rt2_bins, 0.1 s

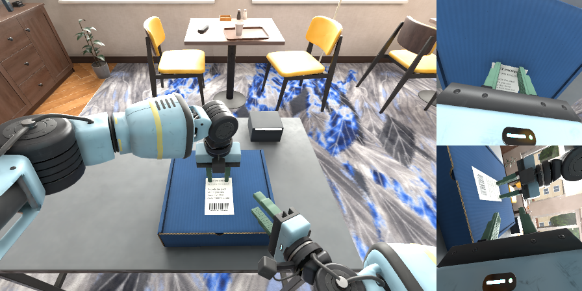R 401 -94 154, 86 45 -22, 25 0 97, 40. L 520 -1 101, 0 0 -100, 2 -100 0, 37. Base. Head 0 46. Camera 156 0 605, 70 0 -72, 0 -100 0

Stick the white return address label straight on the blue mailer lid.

0 132 114 130 130 126 136 145 128 128 128 128 128 128 170 128 128 128 128 128
